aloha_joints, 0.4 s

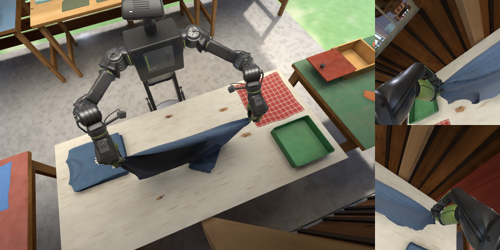R joints 82 44 -39 84 55 -98 23, 589 -318 400, 7 0 -100, 100 -2 7, 0, tips 15 38 125, 24 48 125, 7 50 126, -10 43 56, -22 42 50. L joints 69 44 -37 91 50 -91 26, 594 304 320, 7 1 -100, -100 0 -7, 0, tips 15 -35 125, 25 -49 125, 6 -51 125, -10 -43 56, -22 -42 51. Torso joints 443. Base. Camera 886 -105 1138, -42 12 -90, 36 93 -4
[1.210, 0.771, -0.638, 1.588, 0.879, -1.596, 0.453, 0.00, 0.015, -0.035, 0.125, 0.025, -0.049, 0.125, 0.006, -0.051, 0.125, -0.010, -0.043, 0.056, -0.022, -0.042, 0.051, 1.433, 0.760, -0.673, 1.470, 0.955, -1.704, 0.409, 0.00, 0.015, 0.038, 0.125, 0.024, 0.048, 0.125, 0.007, 0.050, 0.126, -0.010, 0.043, 0.056, -0.022, 0.042, 0.050, 0.443, 0.000, 0.000, 0.000]

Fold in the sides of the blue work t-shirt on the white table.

[1.210, 0.771, -0.638, 1.588, 0.879, -1.597, 0.453, 0.00, 0.020, -0.077, 0.103, 0.017, -0.029, 0.115, 0.004, -0.033, 0.114, -0.011, -0.042, 0.056, -0.022, -0.042, 0.051, 1.429, 0.769, -0.662, 1.464, 0.965, -1.697, 0.401, 0.00, 0.015, 0.044, 0.123, 0.023, 0.045, 0.124, 0.006, 0.046, 0.124, -0.010, 0.042, 0.060, -0.021, 0.041, 0.054, 0.443, 0.000, 0.000, 0.000]
